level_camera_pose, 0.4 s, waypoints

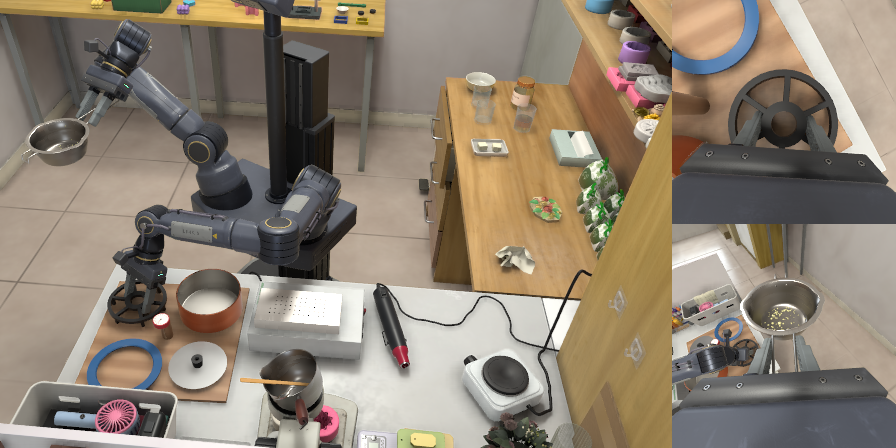R -567 752 1256, -42 61 -67, -85 0 53, 33. L -460 1135 1020, -26 91 -33, -80 0 61, 59. Base. Camera 1165, 2 65 76, 100 -3 0
R358688564458561433415500553033 L385784505474591467420500561059 B500500500

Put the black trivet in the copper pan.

R358688564458561433415500553023 L388756505474591466420500561049
